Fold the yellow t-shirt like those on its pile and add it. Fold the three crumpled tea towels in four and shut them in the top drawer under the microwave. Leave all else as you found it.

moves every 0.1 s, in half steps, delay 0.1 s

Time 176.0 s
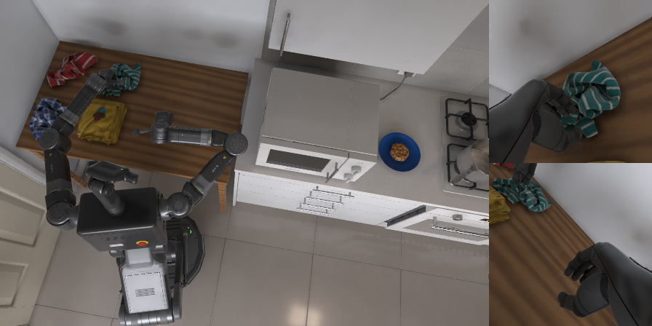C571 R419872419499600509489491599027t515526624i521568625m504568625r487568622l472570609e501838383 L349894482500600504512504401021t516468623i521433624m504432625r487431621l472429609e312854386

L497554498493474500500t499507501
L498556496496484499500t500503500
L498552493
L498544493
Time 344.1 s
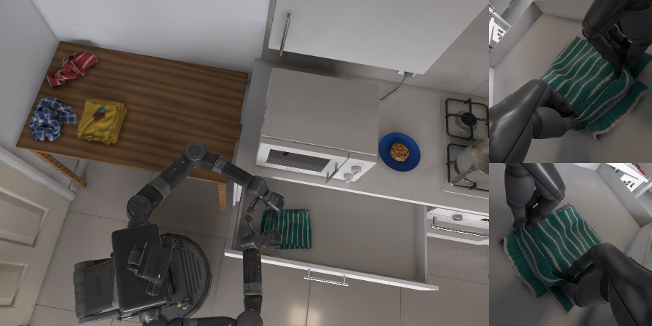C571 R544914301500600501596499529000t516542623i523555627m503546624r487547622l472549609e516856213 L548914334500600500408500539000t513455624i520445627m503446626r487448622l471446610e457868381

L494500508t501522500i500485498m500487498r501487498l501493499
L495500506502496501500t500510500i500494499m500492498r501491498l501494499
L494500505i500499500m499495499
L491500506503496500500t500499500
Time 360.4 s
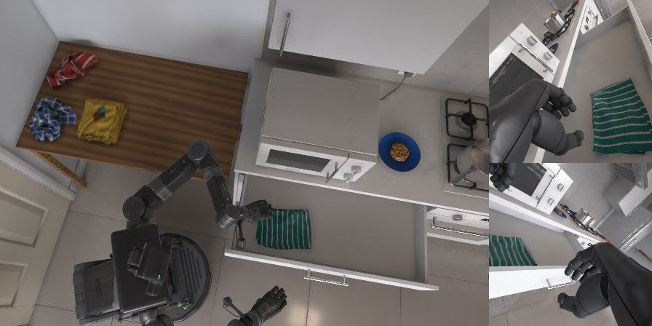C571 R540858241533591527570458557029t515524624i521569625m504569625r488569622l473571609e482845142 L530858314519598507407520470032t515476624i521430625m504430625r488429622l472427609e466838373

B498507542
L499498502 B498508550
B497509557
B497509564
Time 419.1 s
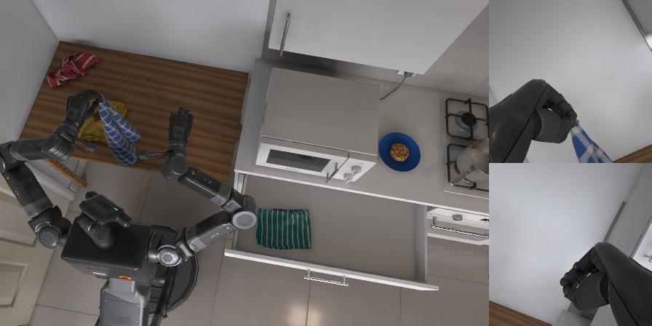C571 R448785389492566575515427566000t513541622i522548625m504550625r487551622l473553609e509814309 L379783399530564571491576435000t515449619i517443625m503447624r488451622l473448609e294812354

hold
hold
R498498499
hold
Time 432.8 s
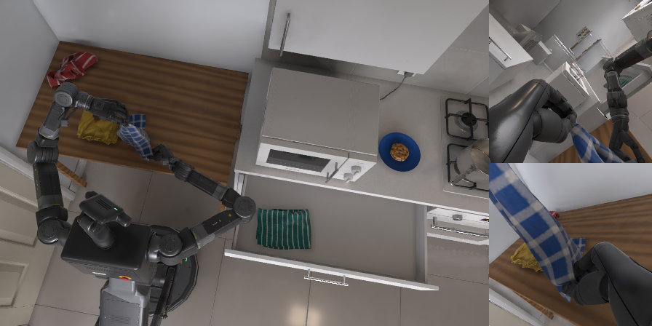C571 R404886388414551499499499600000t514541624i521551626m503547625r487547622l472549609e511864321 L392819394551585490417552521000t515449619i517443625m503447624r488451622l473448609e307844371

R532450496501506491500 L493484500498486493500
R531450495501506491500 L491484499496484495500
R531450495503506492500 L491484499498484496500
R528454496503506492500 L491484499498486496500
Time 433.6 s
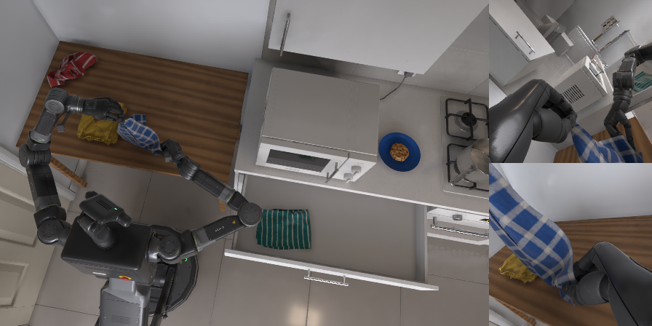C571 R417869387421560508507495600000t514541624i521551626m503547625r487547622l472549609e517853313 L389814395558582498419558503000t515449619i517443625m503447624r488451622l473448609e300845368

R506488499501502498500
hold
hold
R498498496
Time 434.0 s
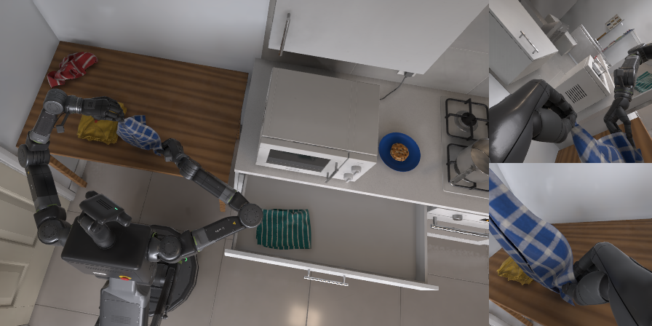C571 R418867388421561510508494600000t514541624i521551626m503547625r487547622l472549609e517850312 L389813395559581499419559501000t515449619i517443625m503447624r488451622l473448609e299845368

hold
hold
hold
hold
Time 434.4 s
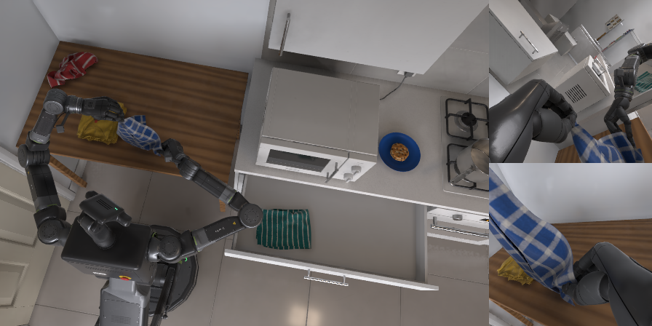C571 R418867387421561510508494600000t514541624i521551626m503547625r487547622l472549609e517850312 L389813395559581499419559501000t515449619i517443625m503447624r488451622l473448609e299845368

R506486499502502497500 L495490496501494498500
R512472497503504492500 L492484497501488496500
R516460495504506491500 L488478496501482496500
R516458495504508491500 L488476496501480496500
R518454496507508490500 L490474497502478494500e472484484
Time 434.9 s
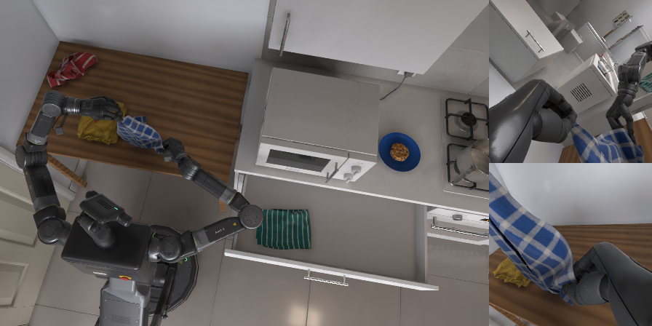C571 R421862387424564513510492599000t514541624i521551626m503547625r487547622l472549609e518848311 L388811395560580504420560496000t515449619i517443625m503447624r488451622l473448609e296844366

R521450495508508489500 L491476499502478494500
R524446495507508488500 L488474499503476492500
R524442495507510488500 L487472498503474492500
R524440495508510489500 L487472498503472492500
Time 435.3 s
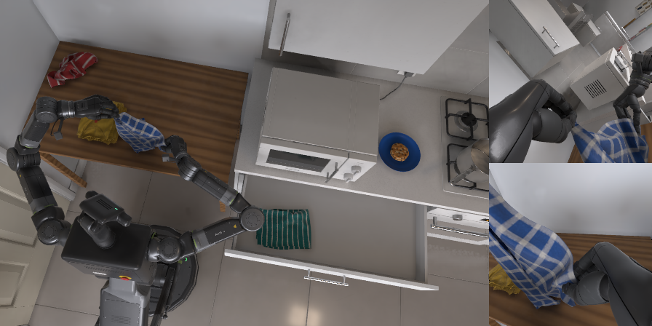C571 R425853387430569520515486598000t514541624i521551626m503547625r487547622l472549609e518844309 L386806396562577515425564484000t515449619i517443625m503447624r488451622l473448609e291841363

R524438495509510487500e499472494 L488472496503472492500
R525436496509512484500e498466496 L490472497501472491500
R525432496509512484500e494466501 L488470499501470491500
R524432498512510484500e492470501 L490472500502470494500
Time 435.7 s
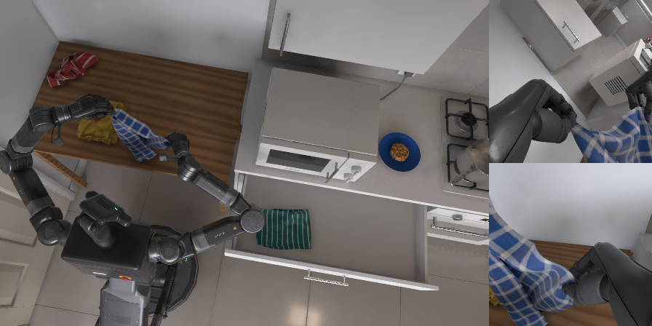C571 R431841387439573530521479595000t514541624i521551626m503547625r487547622l472549609e518838308 L384800396562573529433568470000t515449619i517443625m503447624r488451622l473448609e286837359

R525430496513508482500e492470501 L490472500501468496500
R525430496514508481500e492470501 L492474501499468494500
R525426496514508481500 L493470500500468493500
R524426498514510481500 L493472500500466493500
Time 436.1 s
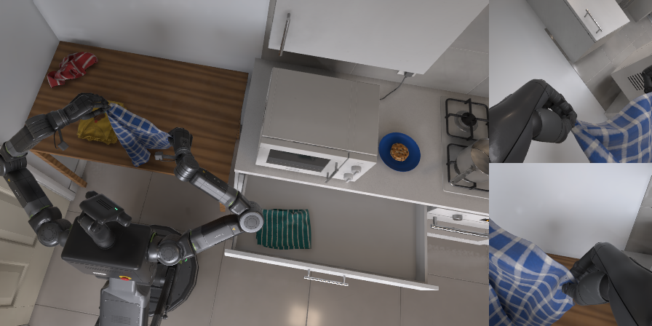C571 R437827387451577540524468592000t514542624i521551626m503547625r487547622l472549609e517832308 L382795397557571542444571457000t515449619i517443625m503447624r488451622l473448609e284831356

R522428497514510481500 L494474501502466494500
R521430498514508481500 L494476501501468496500
R518432499514508481500 L494476501499470494500
R514434498515508479500e486466502 L496478499500470493500
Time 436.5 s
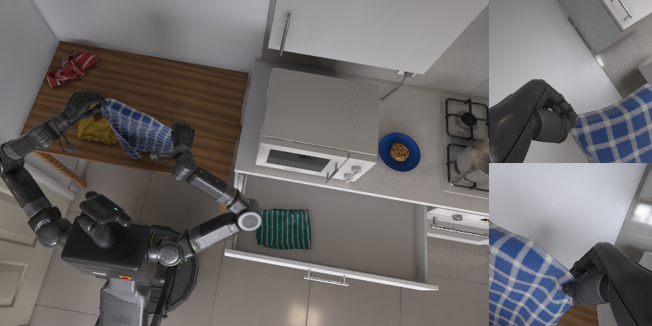C571 R442812387464579550524456586000t514542624i521551626m503547625r487547622l472549609e514826309 L380790398549568555459573446000t515449619i517443625m503447624r488451622l473448609e286825355

R511436498517508480500e487468501 L497482498500472493500
R508440499517506483500e488472499 L498484496502474494500
R508442499520506483500e490478500 L498484496501476496500
R507448500522506484500 L498488496501478496500
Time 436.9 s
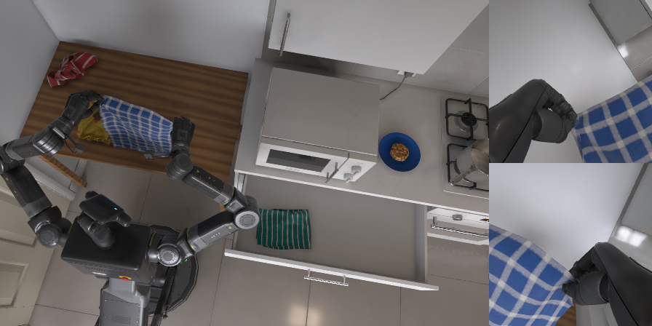C571 R446799387478576561522443579000t514542624i521550626m503547625r487547622l472549609e512820309 L380786399540566564474575439000t515449619i517443625m503447624r488451622l473448609e289819355

R506452499521504485500 L498490496501480496500
R503454500518504486500 L500492497501482496500
R501456498515504486500 L498490499501484496500
R501464498514504488500 L497492498501484496500
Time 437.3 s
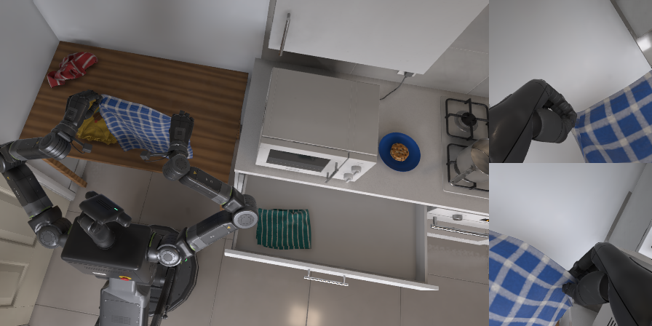C571 R448789388488569571517431570000t514542624i521550626m503547625r487547622l472549609e510817310 L379784399533564569486576436000t515449619i517443625m503447624r488451622l473448609e293815355

R501470498511504491500 L498494496501486496500
R501480498509502494500
hold
hold
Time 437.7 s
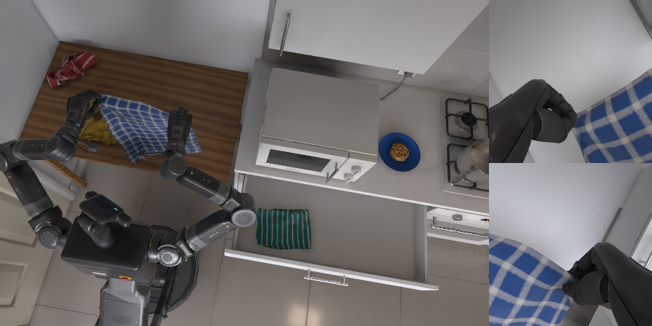C571 R448783389495564577514424564000t514542624i521550626m503547625r487547622l472549609e509815310 L379783399528563572494576436000t515448619i517443625m503447624r488451622l473448609e296812355

Lm501506497
R497498498 Ll500501500
hold
Lr500498500l500499500
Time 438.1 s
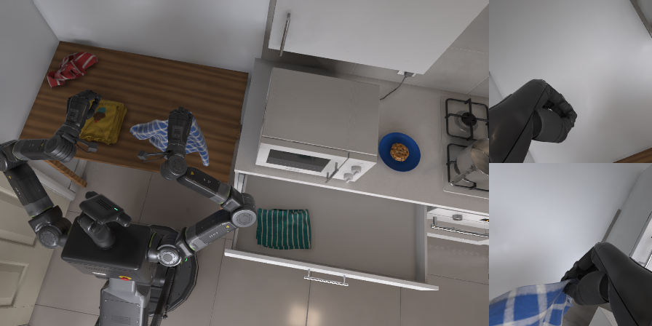C571 R448783389495563577513424563000t514542624i521550626m503547625r487547622l472549609e509815310 L379783399528563572494576436000t514448619i517442625m503449623r488451622l473448609e296812355

hold
Lr500499500
Lt504483490i503520492m501505498
Lt503490494i503515494m501503499
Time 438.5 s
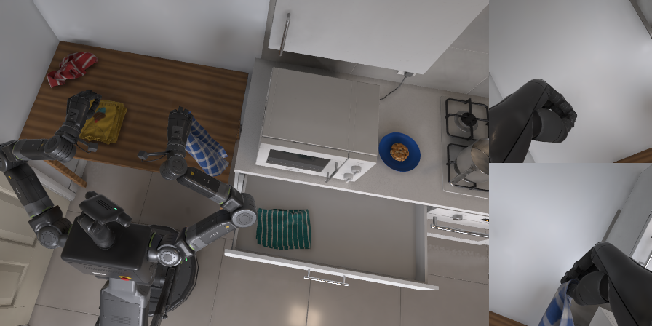C571 R448783389495563577514424563000t514542624i521550626m503547625r487547622l472549609e509815310 L379783399528563572494576436000t514448619i517442625m503449623r488449622l473447609e296812355

Lt502498498i501510497m501501500
L500498497t500507502i498503500m500499501
Lt499511503i499501501m500497502
Li500501500
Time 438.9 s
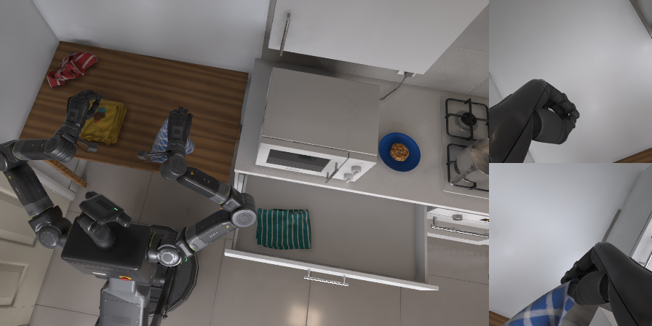C571 R448783389495563577513424563000t514542624i521550626m503547625r487547622l472549609e509815310 L379783399528563572494576436000t516450619i522444626m504449623r488449622l473447609e296812355

Lt499511503i500503500m500501501
Lt500506502i500503500
hold
Lt500501501
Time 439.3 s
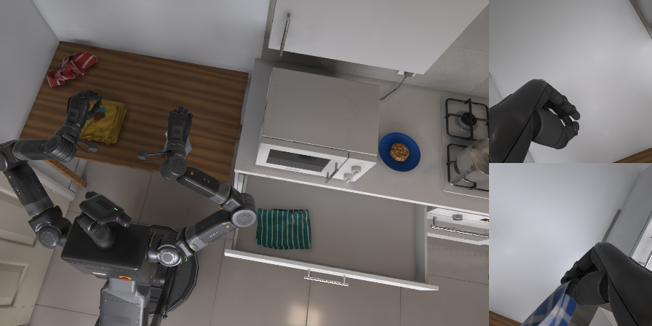C571 R448783389495563577513424563000t514542624i521550626m503547625r487547622l472549609e509815310 L379783399528563572494576436000t514462623i522446627m504449625r488449622l473447609e296812355

Lt500500501i500502500
Lt500499501
Lt500498500
Lt500497500
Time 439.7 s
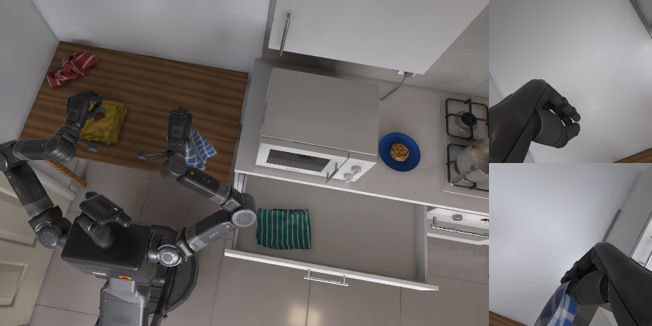C571 R448783389495563577513424563000t514542624i521550626m503547625r487547622l472549609e509815310 L379783399528563572494576436000t514463624i522449626m504450625r488449622l473447609e296812355

Lt500496500i499501499
Li499501500
Lt501496500
Lt502489496i499507497m500503498
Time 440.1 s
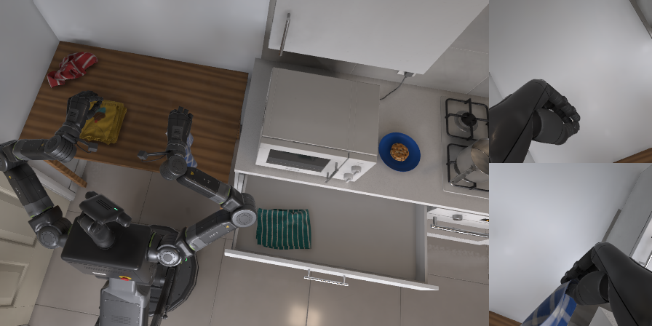C571 R448783389495563577513424563000t514542624i521550626m503547625r487547622l472549609e509815310 L379783399528563572494576436000t514460624i521449626m504450625r488449622l473447609e296812355

Lt504475488i499515493m501507496
Lt503480491i499512494m500505497
Lt502491496i498507497m500502499
Lt500501500i498501499m500500501
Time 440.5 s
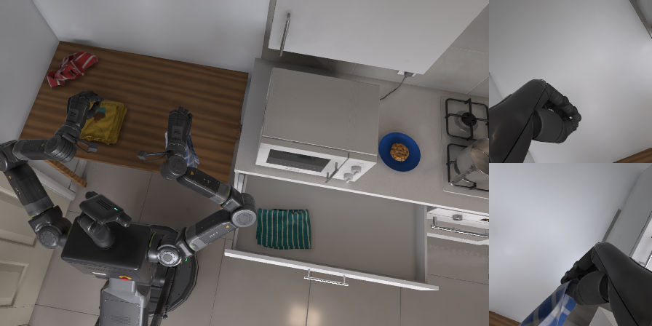C571 R448783389495563577513424563000t514542624i521550626m503547625r487547622l472549609e509815310 L379783399528563572494576436000t515455623i523450625m504451624r488449622l473447609e296812355

Li500502500
hold
hold
Lm500501499
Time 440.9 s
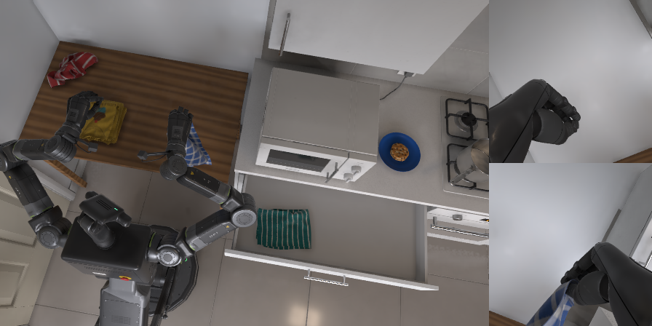C571 R448783389495563577513424563000t514542624i521550626m503547625r487547622l472549609e509815310 L379783399528563572494576436000t515458623i522448626m504450625r488449622l473447609e296812355

hold
hold
Li499502499
hold
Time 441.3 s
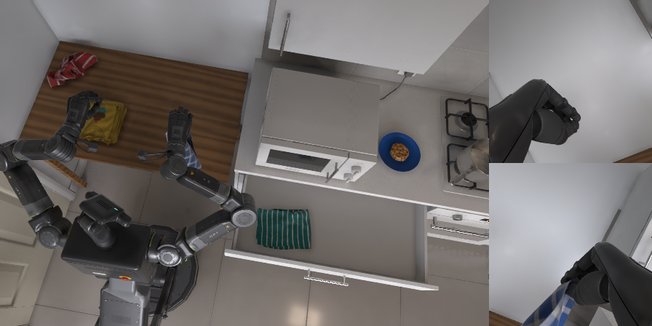C571 R448783389495563577513424563000t514542624i521550626m503547625r487547622l472549609e509815310 L379783399528563572494576436000t515458623i522449626m504451625r488449622l473447609e296812355

hold
hold
hold
hold
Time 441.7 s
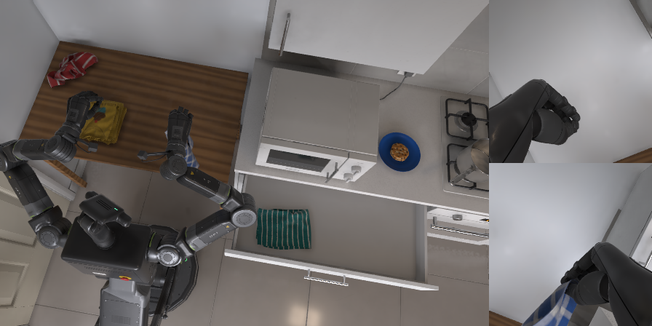C571 R448783389495563577513424563000t514542624i521550626m503547625r487547622l472549609e509815310 L379783399528563572494576436000t514458623i521449626m504451625r488449622l473447609e296812355

hold
Li500503499
hold
hold
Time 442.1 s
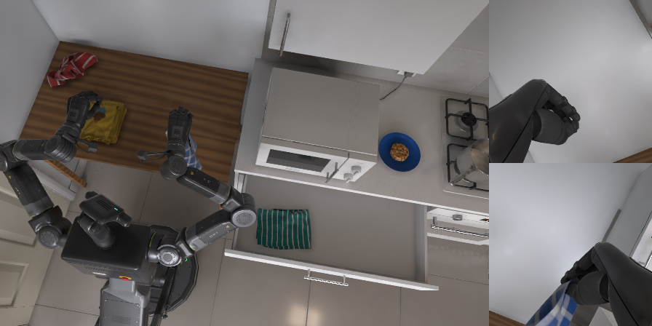C571 R448783389495563577513424563000t514542624i521550626m503547625r487547622l472549609e509815310 L379783399528563572494576436000t514458623i521449626m504451625r488449622l473447609e296812355

hold
hold
hold
hold
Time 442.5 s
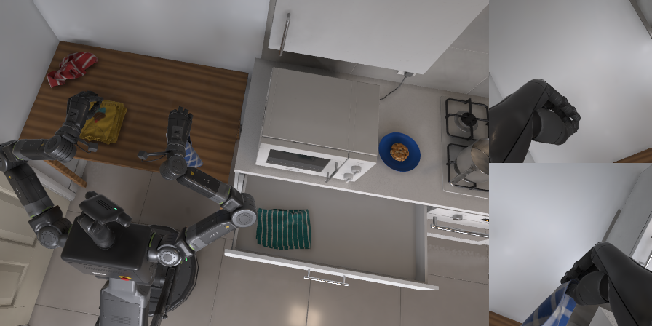C571 R448783389495563577513424563000t514542624i521550626m503547625r487547622l472549609e509815310 L379783399528563572494576436000t515458623i522449626m504451625r488449622l473447609e296812355

hold
hold
hold
hold
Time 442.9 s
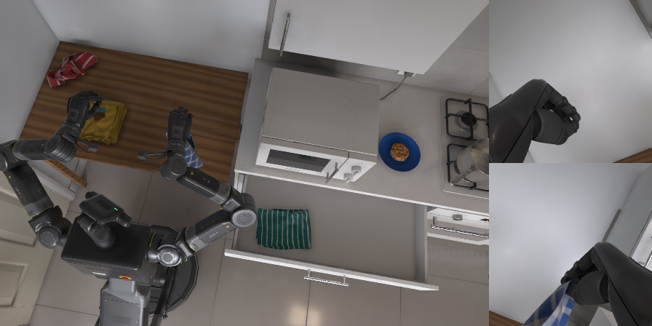C571 R448783389495563577513424563000t514542624i521550626m503547625r487547622l472549609e509815310 L379783399528563572494576436000t515458623i522449626m504451625r488449622l473447609e296812355

hold
Lt501497500i499503499
hold
hold
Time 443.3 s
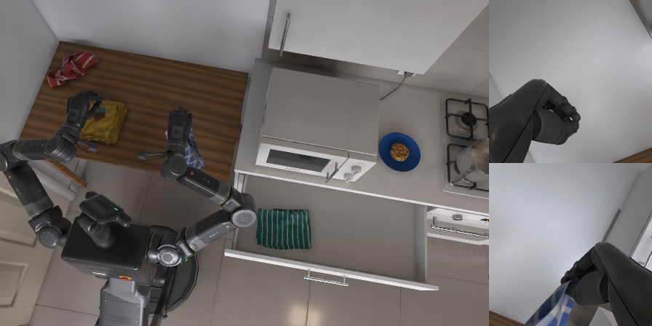C571 R448783389495563577513424563000t514542624i521550626m503547625r487547622l472549609e509815310 L379783399528563572494576436000t515458624i522449626m504451625r488449622l473447609e296812355

Lt501497499
Lt501498499i500503499
hold
L498500499498500499500t500499499i500501499m500499500r500499500l499499500e496496495
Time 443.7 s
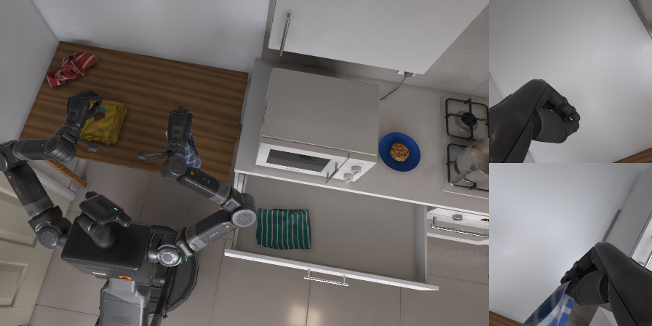C571 R448783389495563577513424563000t514542624i521550626m503547625r487547622l472549609e509815310 L379783399528563572494576436000t515458624i521449626m504450625r488449622l473447609e296812355

R497496500500498500500 L497504498497500498500t500508500i500491501m500491501r499491501l498491501
R493494502500496500500 L497506498494502495500t500520501i500480501m500480502r500480501l498483501
R491494506500494500500 L496510495490504493500t501524501i500479500m500478501r500478500l501475500
R490494510501492498500 L496514495489504492500t500518500i499484499m500486499r501485499
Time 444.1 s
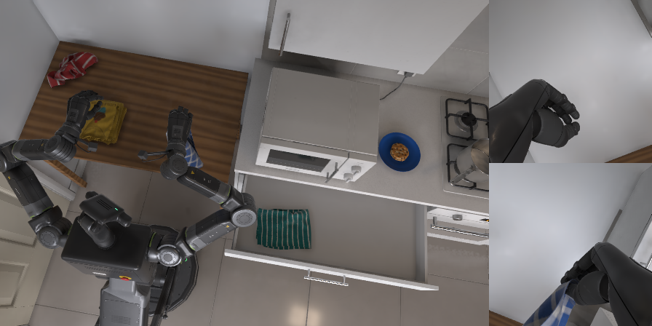C571 R448783389494563577513424564000t514542624i521550626m503547625r487547622l472549609e509815311 L379784399529565570494575434010t515466624i522440627m504441626r487440623l471439610e295812355

R489492512501490498500 L498520496485504489500i499490499m500489499r500491499l501490499
R488492513501488498500 L497522498484506488500r500495499l500497499
R488492513501488498500 L495526496481508489500
R487492515503486500500 L496528495479508487500
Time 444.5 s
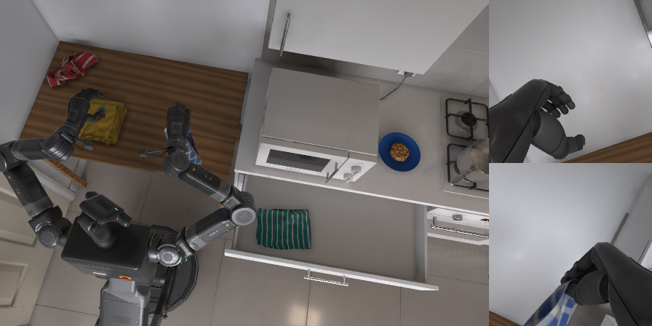C571 R446782392489563577508424564000t514542624i521550626m503547625r487547622l472549609e508816312 L379789398536569563497568427045t515483624i521423626m504423625r487423622l472420609e294815356

R484490515503486500500 L496530495479506485500
R484490518501486498500e497500508 L496532495477508483500
R483492520501484498500 L496534495477508483500
R483492520501484498500 L496536495475508484500
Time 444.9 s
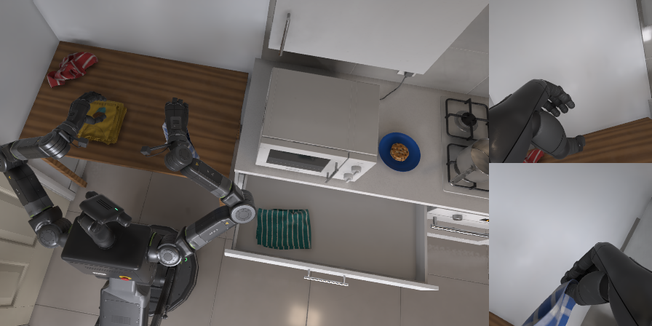C571 R443780396482563576501423564000t514542624i521550626m503547625r487547622l472549609e508816314 L379796397547573550499556417047t515484624i521422626m504422625r487422621l472420609e291820357

R480494520501484498500 L498540493473508483500
R482492521501482498500 L498538493474510481500
R482494521503482500500 L498540493476512482500
R483494520503482500500 L499540494477514483500
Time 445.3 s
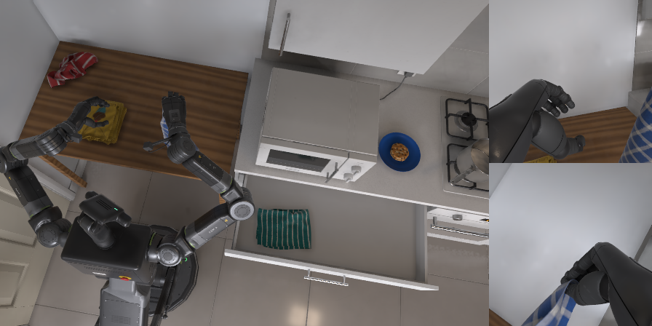C571 R439779401474563573492423563000t513542624i521550626m503547625r487547622l472549609e506817317 L379804396559574533500540408047t515484624i521422626m504422625r487422621l472420609e288827357

R480494520501484498500 L502542494479516482500
R483494520501484498500 L505542494479518482500e478546496
R483496520503484500500 L506540492479518482500e476542492
R483496520503484500500 L509540491480518483500
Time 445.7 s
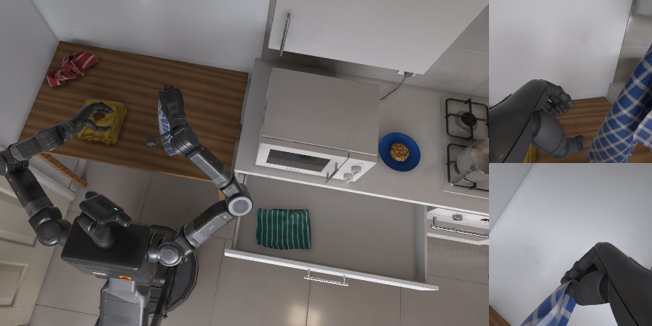C571 R435779405466562570484422561000t513542624i521550625m503547626r487547622l472549609e504818321 L380813394570570514494525403047t515484624i521422626m504422625r487422621l472420609e284836357

R484494518503484500500 L511538491482516484500
R485494517503486500500 L511538491482516484500
R488496516503488500500 L510536493483516485500
R488496516502488501500 L510534493483514485500
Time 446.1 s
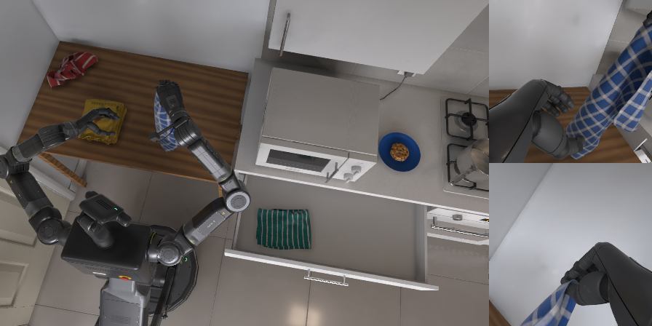C571 R431778410459562567477422558000t513542624i521550625m503547626r487547622l472549609e502820325 L383821392579561496484513402047t515484624i521422626m504422625r487422621l472420609e280844356

R488498513500488500500e489502515 L512530494485512487500
R489496512501490498500e489498512 L512528494487510488500
R491496509501492498500 L510522493490510490500
R492498507500492500500 L508520493490508493500
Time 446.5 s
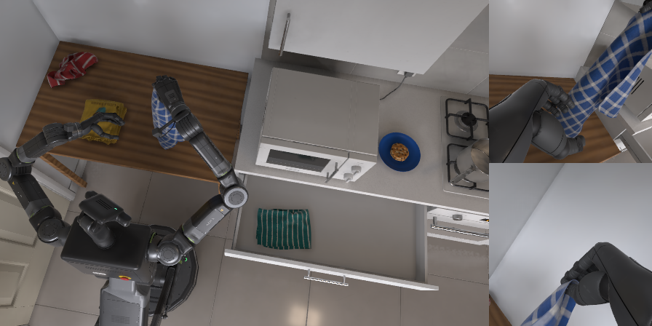C571 R429778413453561564472421555000t513542624i521550625m503547626r487547622l472549609e500820328 L385827391583552482476505403047t515484624i521422626m504422625r487422621l472420609e279851356

R494498505500494500500 L506514495494506495500
R496498502502496501500 L505510496495504496500
hold
R500496497
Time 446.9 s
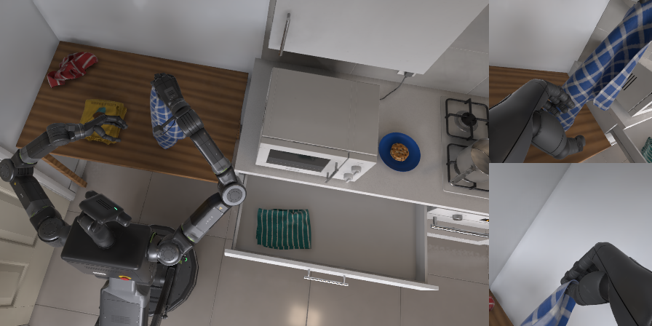C571 R427778415451561562469421554000t513542624i521550625m503547626r487547622l472549609e498821330 L387831390584548475472500404047t515484624i521422626m504422625r487422621l472420609e279855355

L500498497
hold
hold
hold
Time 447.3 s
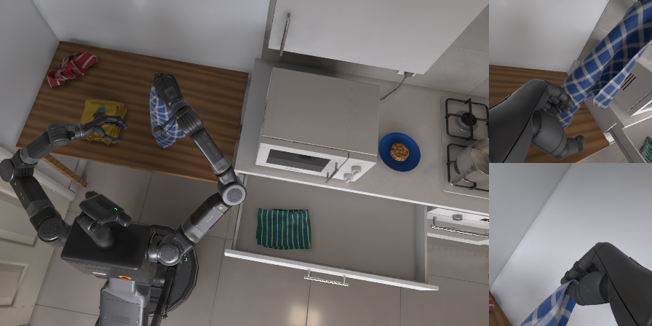C571 R427778415451561562469421553000t513542624i521550625m503547626r487547622l472549609e498821330 L387831390584547475472500404047t515484624i521422626m504422625r487422621l472420609e279855355

hold
hold
hold
hold
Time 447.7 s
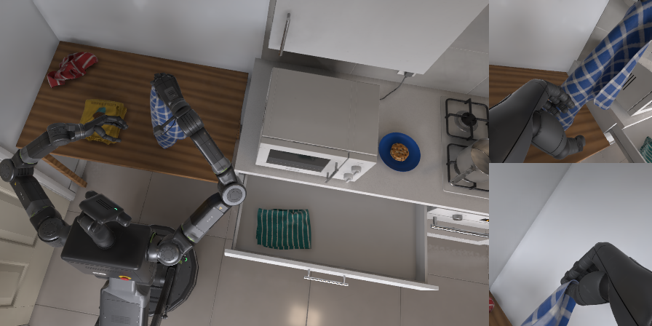C571 R427778415451561562469421553000t513542624i521550625m503547626r487547622l472549609e498821330 L387831390584547475472500404047t515484624i521422626m504422625r487422621l472420609e279855355

R500498497
hold
hold
hold
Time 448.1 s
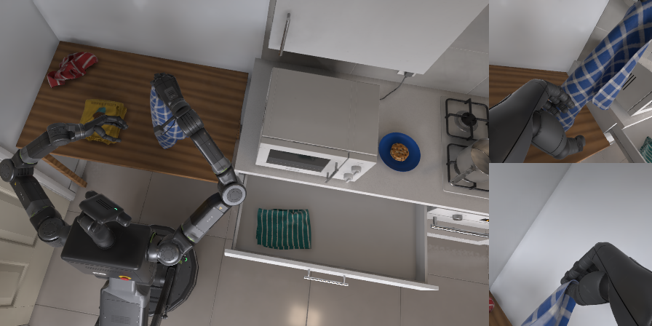C571 R427778415451561562469421553000t513542624i521550625m503547626r487547622l472549609e498821330 L387831390584547475472500404047t515484624i521422626m504422625r487422621l472420609e279855355

hold
hold
hold
hold
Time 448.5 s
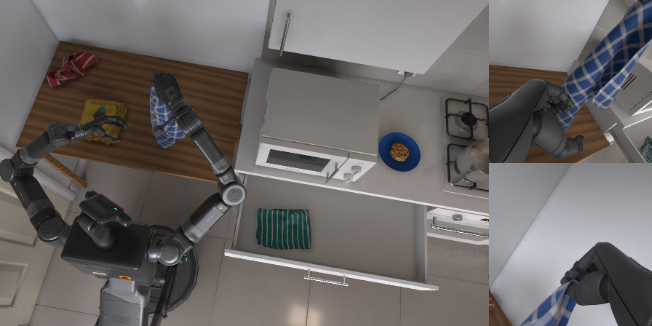C571 R427778415451561562469421553000t513542624i521550625m503547626r487547622l472549609e498821330 L387831390584547475472500404047t515484624i521422626m504422625r487422621l472420609e279855355

hold
hold
hold
hold
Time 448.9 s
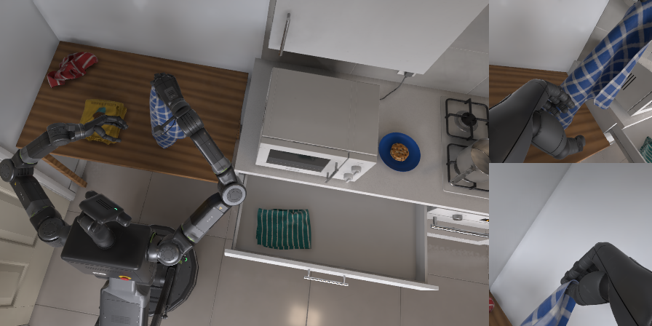C571 R427778415451561562469421553000t513542624i521550625m503547626r487547622l472549609e498821330 L387831390584547475472500404047t515484624i521422626m504422625r487422621l472420609e279855355

hold
hold
hold
hold
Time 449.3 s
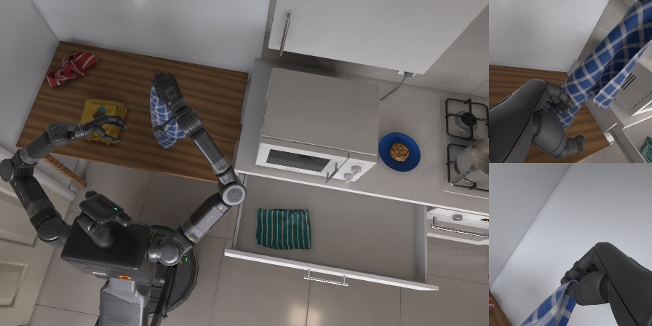C571 R427778415451561562469421553000t513542624i521550625m503547626r487547622l472549609e498821330 L387831390584547475472500404047t515484624i521422626m504422625r487422621l472420609e279855355

hold
hold
hold
hold
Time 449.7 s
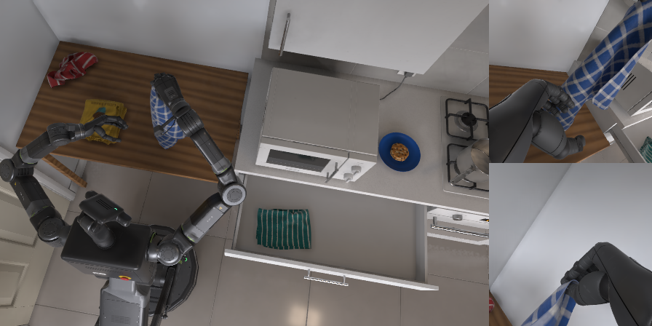C571 R427778415451561562469421553000t513542624i521550625m503547626r487547622l472549609e498821330 L387831390584547475472500404047t515484624i521422626m504422625r487422621l472420609e279855355

hold
hold
hold
hold
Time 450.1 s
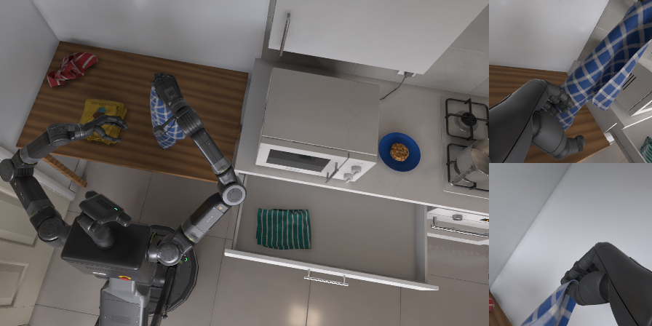C571 R427778415451561562469421553000t513542624i521550625m503547626r487547622l472549609e498821330 L387831390584547475472500404047t515484624i521422626m504422625r487422621l472420609e279855355

hold
hold
hold
hold
L507496510500502500500t500497500i500502500m500501500r500501500l500501500
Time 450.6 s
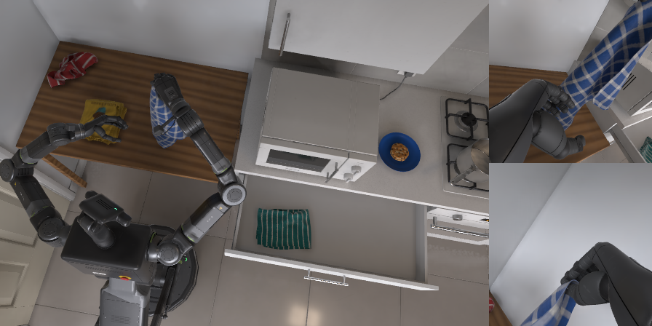C571 R427778415451561562469421553000t513542624i521550625m503547626r487547622l472549609e498821330 L387831390584547475472500404047t515484624i521422626m504422625r487422621l472420609e279855355

L516494522500506500500t501492500i500504500m500502500
L522494531500506500500t500497500i500502500m500501500
L525494533498506499500t500502500m500501500
L528494533500508497500i500499500
